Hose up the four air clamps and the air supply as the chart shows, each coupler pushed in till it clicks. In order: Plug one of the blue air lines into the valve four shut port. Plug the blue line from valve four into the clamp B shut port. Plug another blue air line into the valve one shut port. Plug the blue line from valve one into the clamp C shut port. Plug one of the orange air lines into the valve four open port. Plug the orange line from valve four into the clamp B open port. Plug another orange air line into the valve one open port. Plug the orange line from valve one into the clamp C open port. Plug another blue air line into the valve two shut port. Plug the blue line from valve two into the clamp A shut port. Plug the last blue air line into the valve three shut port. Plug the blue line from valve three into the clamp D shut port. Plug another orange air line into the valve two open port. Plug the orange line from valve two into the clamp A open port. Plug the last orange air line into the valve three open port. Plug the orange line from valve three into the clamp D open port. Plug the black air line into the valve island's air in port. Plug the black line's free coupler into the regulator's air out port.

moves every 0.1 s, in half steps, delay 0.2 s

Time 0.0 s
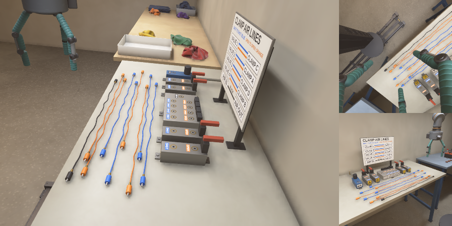C533 R426566402500600501503499600128e413459354

hold
B500502500
B500508500
B500517500
B500526500
B500534500
B500541500
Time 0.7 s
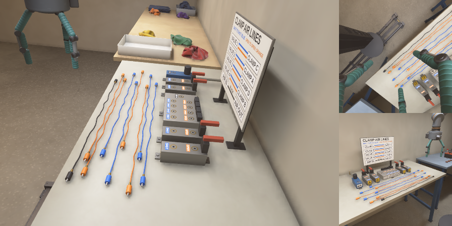C533 R426565408500600501503499600128e413459361

B499547500
B499554500
B500559500
B500563500
B500565500
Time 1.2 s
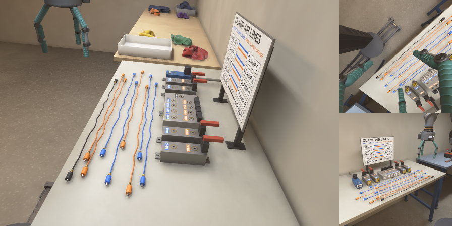C533 R427565436500600501503499600128e414459388

B500568500
B499570500
B499570500
B500568500
B500566500
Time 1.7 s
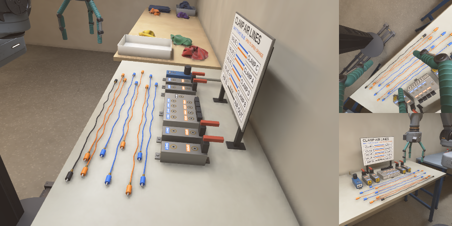C533 R427566474500600501503499600128e414459425

B500564500
B500560500
B499555500
B499550500
B500544500
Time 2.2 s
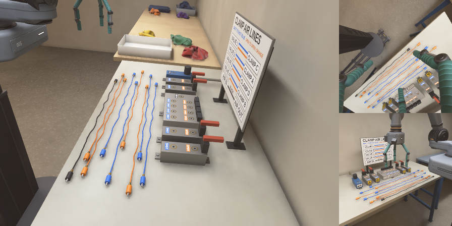C533 R428566508500600500503500600128e415459460

B500538500
B500530500
B500522500
B500513500
B500505500
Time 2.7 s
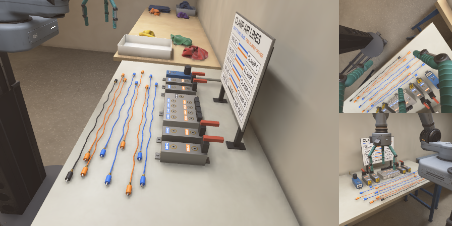C533 R429566528500600500503500600128e415460479

hold
hold
hold
hold
hold
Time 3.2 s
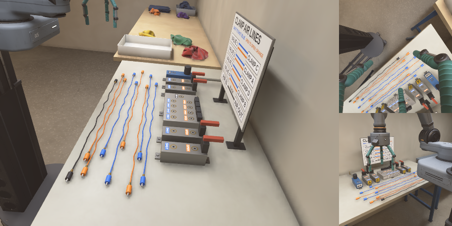C533 R429566528500600501503499600128e415459480

hold
hold
R500498500e499508494
Re497514491
Re497516491
Re497518491
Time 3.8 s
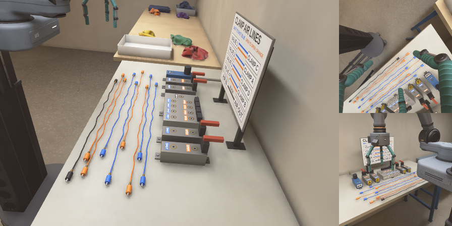C533 R429565528500600501503499600128e415461479

Re498520489
Re496524489
Re496526489
Re496530489
Re496532489
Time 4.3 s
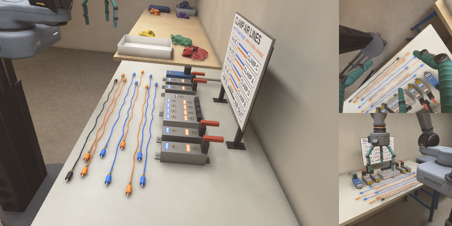C533 R429565528500600501503499600128e414467476

R502500500e495536491
Re495536491
R500500502e497538493
Re497538493
Re497538495
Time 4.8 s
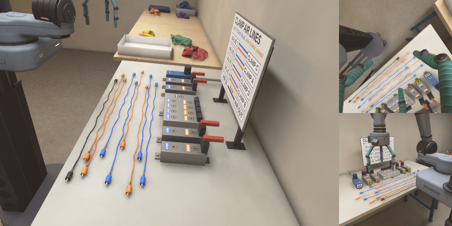C533 R429565528500600501503499600128e413476473

Re496538497
Re498540498
R502502500e498540500
R502502500e498540502
Re498540502
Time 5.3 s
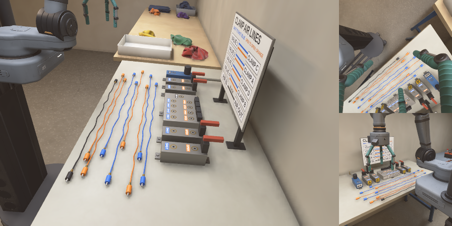C533 R429565528500600501503499600128e412487471

Re499540504
Re499540506
Re499540506
Re499536508
R500502500e499530508
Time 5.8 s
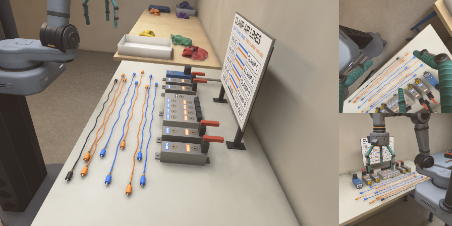C533 R429565528499600501503499600128e412498471

Re499526508
Re501522508
Re501518506
hold
R500502500e499508504
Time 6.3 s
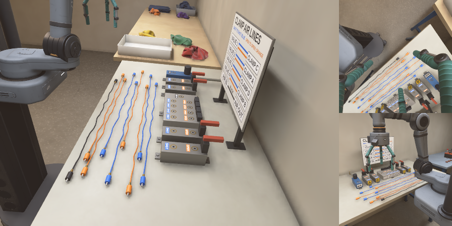C533 R429565528499600501503499600128e411505473

Re499506504
hold
hold
hold
R510506477498500500460
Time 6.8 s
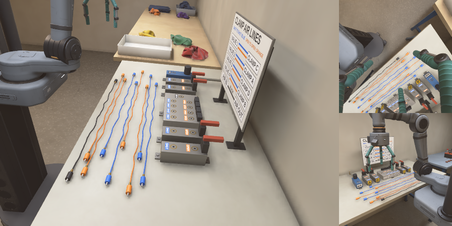C533 R429565528499600501503499600128e411506473

R520512451496496501460
R531516424493490505460
R538520405491486507460
R544522392487482508460
R545524386484480510460
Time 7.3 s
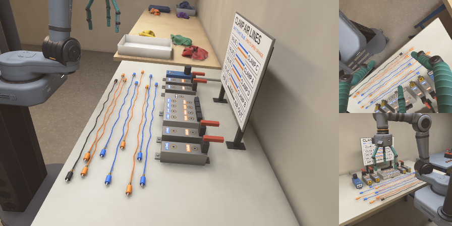C533 R435569513497600496496504600108e412505463

R546524384482480509460
R548524382482480509460
R548524382482478509460
R548526384483478507460
R547526386483478507465
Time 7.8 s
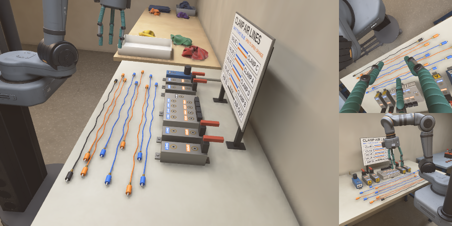C533 R447575481491598481476516596063e414505452

R548524384482480509500
R548524384484480510500
R548526384485478508500
R548526384483478507500
R547526386483478507500
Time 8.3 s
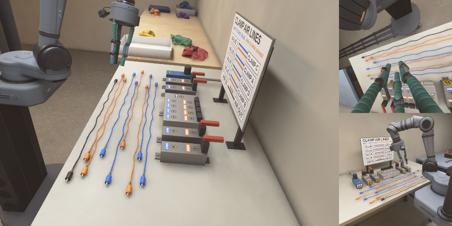C533 R460583449488593466456526586028e418506445

R549528389485478508500
R550528385485478508500
R548530384483478507500
R547532388485478506500
R549534389485478506500e534522465
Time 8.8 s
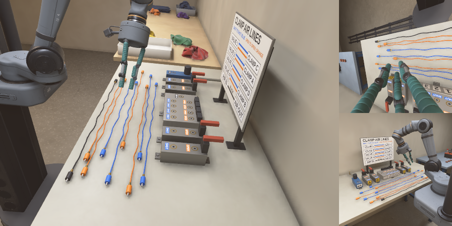C533 R472591417488586450437532571028e427509439

R549538389485478508500
R548544392485476506500
R545554398485476506500
R538570415485478506500
R531582436487480506500
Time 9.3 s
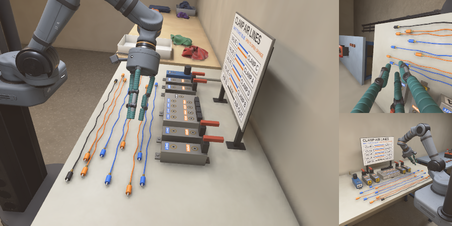C533 R484602387493577437422535552028e438516430

R526580454489484502500
R522568463492488501500
R519550471496492499500
R518534479
R510518489500498498500
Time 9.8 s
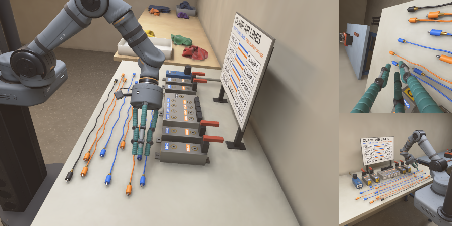C533 R490621373497571429415535538028e450528425

R505506497
R502500500500498500500
hold
hold
R503508480
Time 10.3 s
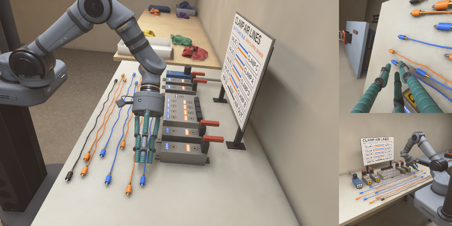C533 R491623371498571429414536537028e451529424

R507516459
R508526451
R507532457
R504530474
R501526492
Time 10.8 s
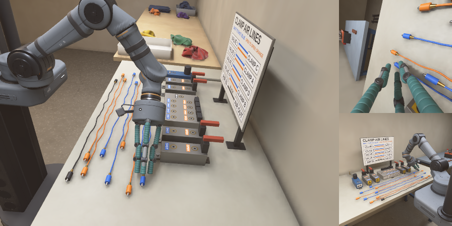C533 R493629362498570429414535538028e454534418

R500516500
hold
hold
R500510502
R499508504502500500490
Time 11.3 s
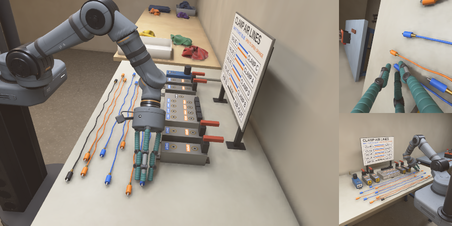C533 R493631361499570428415536537028e455536418

R497508504502500500490
R499508504502500500490
R502508502502500500490
R500506500502500500490
R500504500502500500491
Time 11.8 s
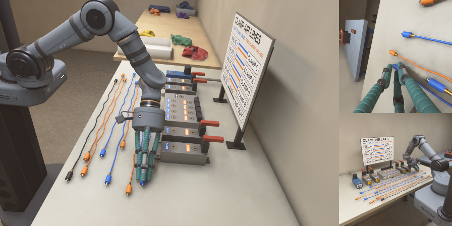C533 R493631361498570429415536537018e455536418

R500504500502500500491
hold
hold
hold
R501484506502500500500
R502460512504502499500
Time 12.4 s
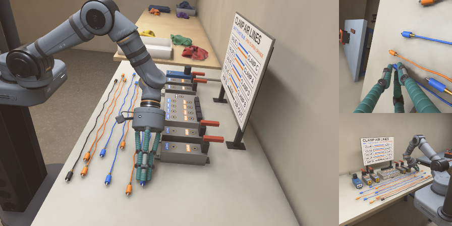C533 R493631361498570429415536537017e455535418

R501440516513506494500
R501428520522510489500
R502414523531516485500
R503400529537520482500
R505392541544522481500e439456480
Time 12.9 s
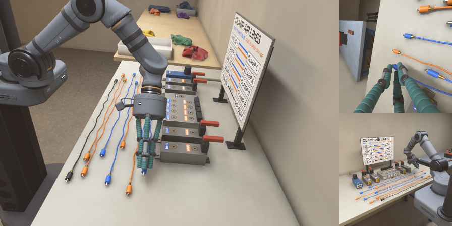C533 R493617365500579438419536546017e444523417

R511394555548522480500
R518410574548524478500
R527428596549524476500
R532454611548522478500
R535474617550522478500
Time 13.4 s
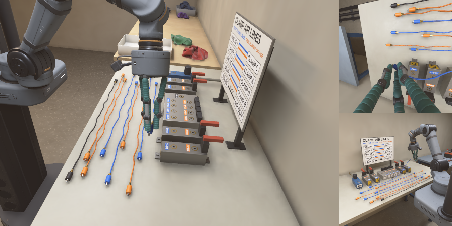C533 R496590380509596475438525574017e432514414

R537492620551524476500
R538504626551524476500
R536516626551522476500
R535530621551522476500
R525552591548522478500
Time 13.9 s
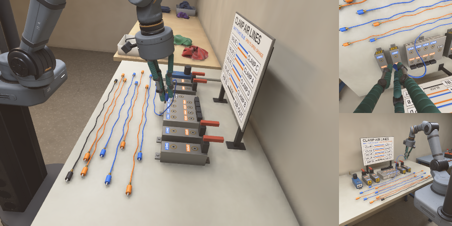C533 R507586413530594515458499591017e427511416

R514574561544520479500e491518466
R504580527535516484500e499532455
R495578505529514487500
R496568499520510491500
R496550497509506495500
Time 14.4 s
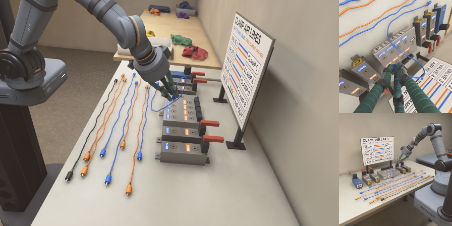C533 R512603431551576541471470591017e426517409

R498534500
R498518502502500500500
hold
R500504500
hold
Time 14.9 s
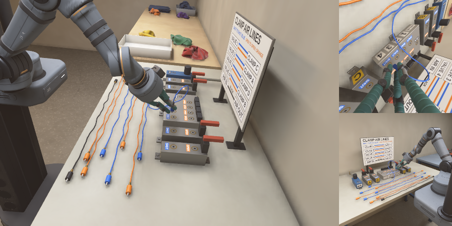C533 R512613431555571544474465590017e428521406

hold
hold
R505504495
R510506489498500500500
R510510491
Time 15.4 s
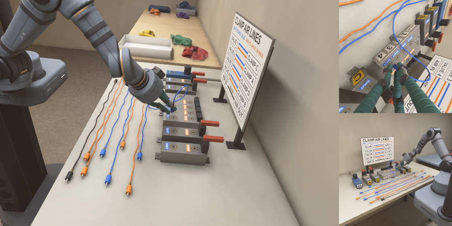C533 R512613430555571544474465590017e429522406

R507514495
R505512497498502500500
R500510498
R498510500
R498510500
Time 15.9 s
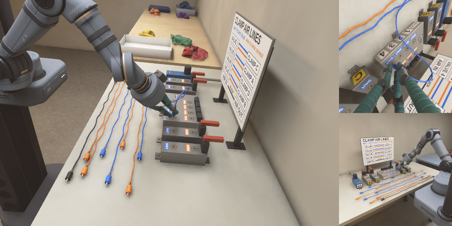C533 R514616429555572543474466590017e430523406

hold
hold
R498504500492498513500
R500504500482498523500
R502504502477500527500
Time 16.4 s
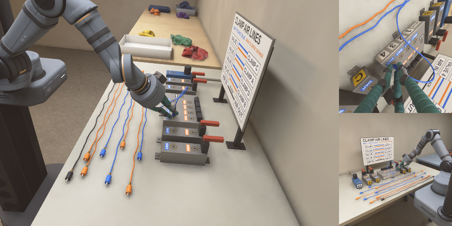C533 R514617429555572542474466591017e432523406

R502504502478502525500
R500506500478500525500
R500508500480500523500
R498514498488502514500
R496520497
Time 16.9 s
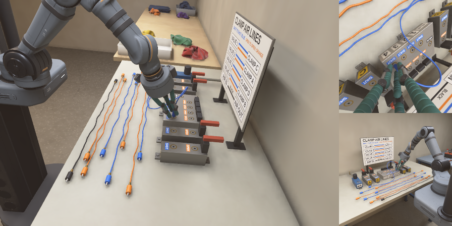C533 R514617429535590527480479596018e440519418

R497524495
R497526495
R498520498
hold
hold
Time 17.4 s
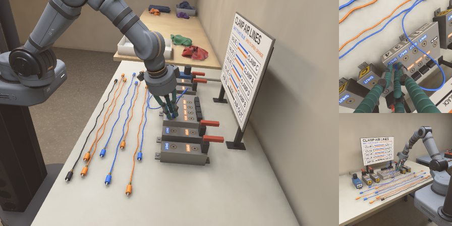C533 R514618429533591524482481596017e441519418

R498506498497500504504
R498498498
R498496500
hold
hold
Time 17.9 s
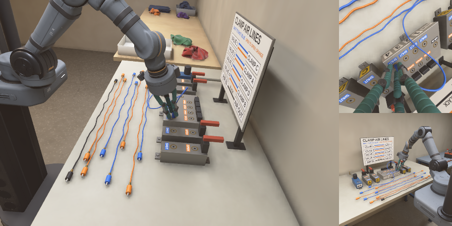C533 R514618429531592523482482597018e441519419

hold
hold
R498498500500500500510
hold
hold
R500500500
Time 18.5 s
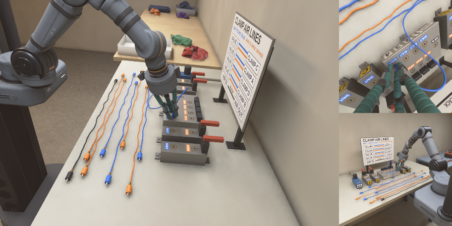C533 R514618429532592523482482597023e441519419

R502496500
R500488500
R496468497502500502500
R491448494504500503500
R486420498507500505500
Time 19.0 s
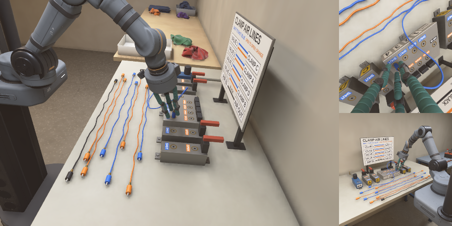C533 R513614429531592524482481597028e439517419

R480406511513500508500
R473418550518500513500
R468442592520502515500
R468470620520502515500
R468490631520500513500
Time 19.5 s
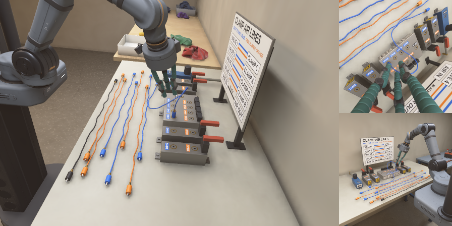C533 R507593438524591535485468594028e433513422

R470504631520500513500
R472510629520500513500
R473516627520500513500
R473522627520502513500
R474532621520502513500
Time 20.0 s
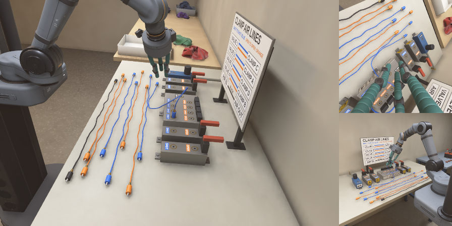C533 R500594474513585551490450586028e434512433

R475546613520500511500
R480570596520500511500
R486586571518502511500
R496586550517502509500
R502574537513502506500
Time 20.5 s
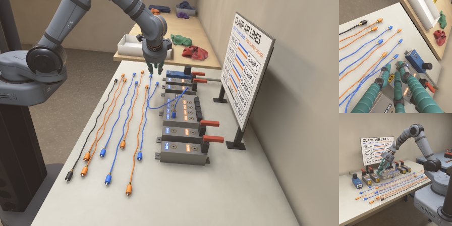C533 R494609503504575566498434575028e445518444

R508556526508502503500
R509540518504500501500
R507522509
hold
hold
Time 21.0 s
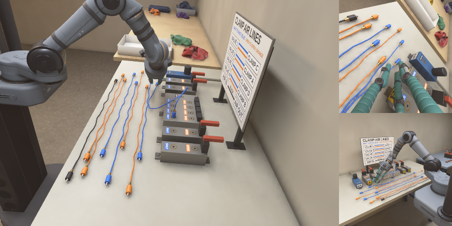C533 R496623510501571571501429571028e455528448

hold
hold
R504504515500504500500
R505510531500506500500
R507514546498508500500
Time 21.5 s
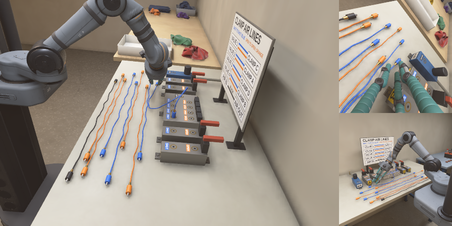C533 R496623511502570571502429570028e455528448

R508518548498510500500
R504524537500510500500
R503528521500508500500
R501524506
R500516502500500500472
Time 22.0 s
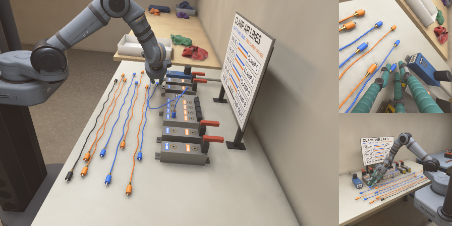C533 R498629521507571570508430571028e457531456

R500510500
R498510502500500500500
hold
hold
hold
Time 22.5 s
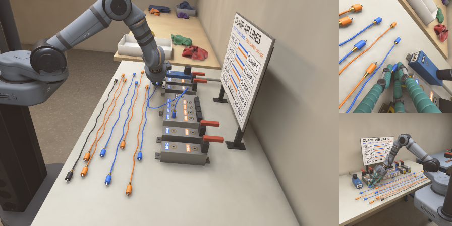C533 R498631521509570570507429570018e458532456

hold
hold
hold
R498486498498498502500
R499464494494496499500
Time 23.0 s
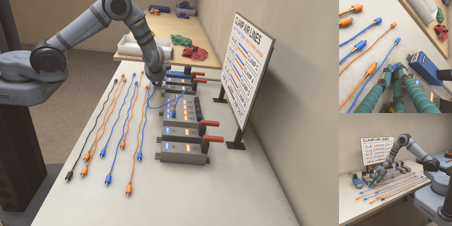C533 R498631521508571570507429570017e458532457

R499450492487492496500
R499446492477488490500
R503436492468482487500
R503424492460478483500
R504418488452478482500
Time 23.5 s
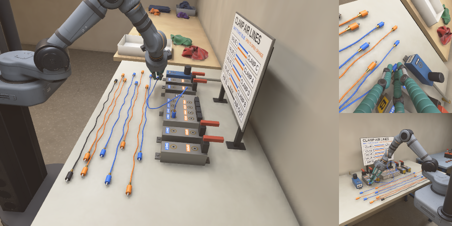C533 R498617519507581559496441581017e449521459

R505414485451476480500
R509414481449476479500
R516416476449476479500
R526422468449476479500
R533432461449476479500
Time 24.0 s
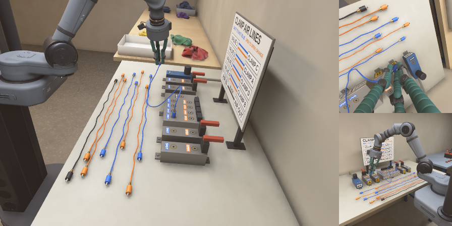C533 R499594515514597521470484594017e438513471

R548456453449478479500
R559484447449476479500
R561518447449476479500
R554544454451476480500
R533568471451476480500
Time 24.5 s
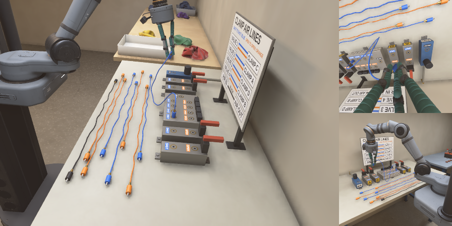C533 R511586502531593481452533581017e440516482

R512580490455476480500
R500574500462478484500
R496562501469482489500
R496550499481490493500
R498540500490494496500
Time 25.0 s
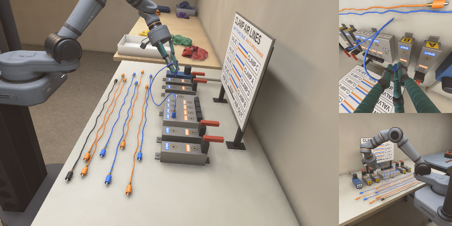C533 R515605498551574455447568551017e441523494

R498526500
R498514500
R500506498
R500504498
hold
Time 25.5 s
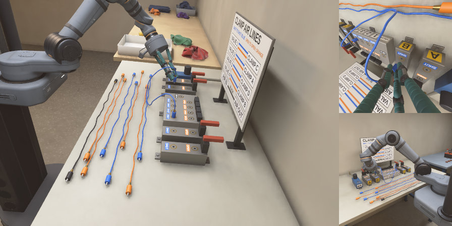C533 R515611498553571454447571547017e442526497

hold
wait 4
R497508504498500502500
R495516505495500503500
R497520504495500503500
R500518502497500504500
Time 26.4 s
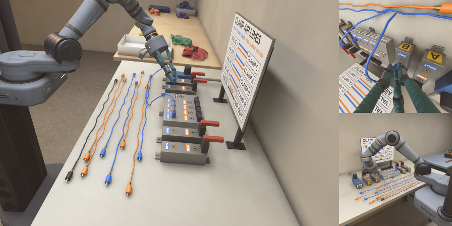C533 R515613498552571453446570546017e443527499

R500514502
R500512502500500502500
R500510500
R498508500
hold
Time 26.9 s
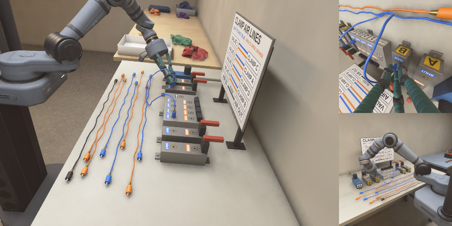C533 R515617498551571451444570544017e444530500

R498506500
hold
hold
R498504500508500512500
R496504499515502519500
R498504498519502521500
